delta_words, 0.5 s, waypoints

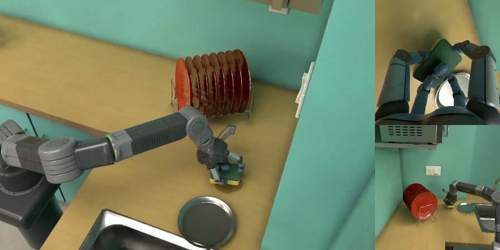R 118 1122 770, 43 90 -6, -15 0 -99, 51, tips 0 -32 147, 51 0 146, 0 35 148, 14 0 122. Camera 1178, 0 76 65, 100 0 0

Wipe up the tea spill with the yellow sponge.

R right 16 down 36 away 19 cw 1 close 15t500503499i500500500m500496499r500500499
